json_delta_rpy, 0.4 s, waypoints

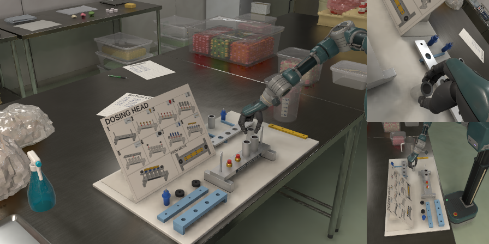R 530 -209 62, -1 1 -100, 94 34 0, 25, tips 15 25 125, 24 66 126, 6 64 125, -10 41 65, -22 39 59. Base. Camera 63 1232 861, 43 -78 -45, -88 -47 -1

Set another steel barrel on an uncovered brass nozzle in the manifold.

{"arm": {"position": {"x": 0.0, "y": 0.0, "z": 4.0}, "rotation": {"roll": -0.2, "pitch": -0.1, "yaw": 0.1}, "grip": 0.10, "thumb": {"thumb_x": 1.6, "thumb_y": 17.6, "thumb_z": -4.5}, "index": {"index_x": -1.2, "index_y": -9.7, "index_z": -2.6}, "middle": {"middle_x": -0.8, "middle_y": -6.9, "middle_z": -3.4}, "ring": {"ring_x": 0.0, "ring_y": 0.0, "ring_z": -4.7}, "little": {"little_x": 0.6, "little_y": 0.5, "little_z": -4.3}}, "base": {"forward": 0.1, "left": -0.6, "turn_left": 0.0}}
